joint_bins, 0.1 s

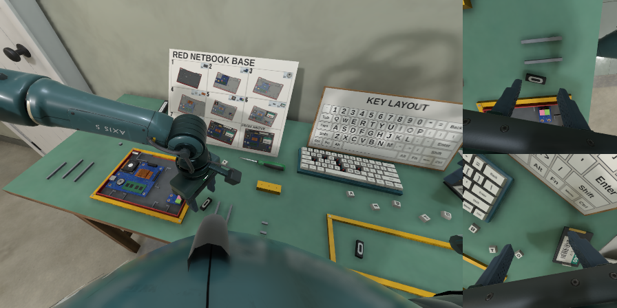R joints 59 92 -66 76 -87 83 136, 347 -636 911, 2 1 -100, 47 -88 0, 87. L joints 100 22 -112 118 -90 69 -35, 344 47 880, 0 0 -100, -78 63 0, 57. Torso joints 374. Base. Head -5 48. Camera 108 -7 1301, 67 -6 -74, -9 -100 0

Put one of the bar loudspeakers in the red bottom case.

130 118 132 100 123 133 134 201 128 128 128 128 128 128 128 132 128 128 128 128 128 128
